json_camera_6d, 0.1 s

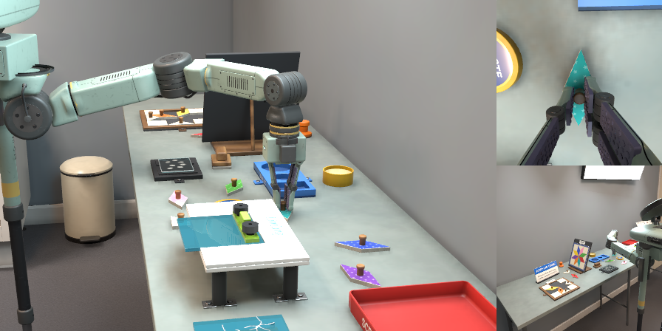R 75 76 1618, -1 95 30, 99 -4 16, 12. Base. Camera 589, 1 -95 -30
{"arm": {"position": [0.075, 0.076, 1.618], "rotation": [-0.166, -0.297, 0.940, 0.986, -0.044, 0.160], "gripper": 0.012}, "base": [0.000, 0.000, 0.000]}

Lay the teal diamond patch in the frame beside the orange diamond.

{"arm": {"position": [0.071, 0.038, 1.612], "rotation": [-0.153, -0.297, 0.943, 0.988, -0.041, 0.147], "gripper": 0.000}, "base": [0.000, 0.000, 0.000]}
